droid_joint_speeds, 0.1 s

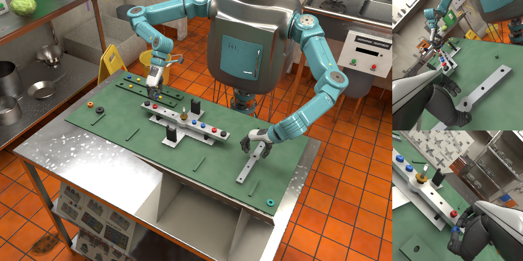R joints 76 57 -75 121 47 -75 63, 501 -223 73, 0 0 -100, 100 6 0, 5, tips 18 32 107, 19 60 109, 7 45 63. L joints 79 42 -69 61 110 -81 -77, 557 263 48, 0 0 -100, 2 100 0, 50, tips 15 -14 125, 21 -79 126, 4 -79 126. Torso joints 308. Base. Camera 1410 473 978, -63 -34 -70, -49 87 1

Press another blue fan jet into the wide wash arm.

[0.21, -0.92, -0.08, -0.55, -0.09, -0.43, 0.32, 1.00, 0.000, 0.000, 0.000, 0.000, 0.000, 0.000, 0.000, 0.000, 0.000, 0.00, 0.01, 0.00, 0.02, 0.00, 0.00, 0.01, 0.48, 0.000, 0.000, 0.000, 0.000, 0.000, 0.000, 0.000, 0.000, 0.000, -0.001, 0.000, 0.000, 0.00]
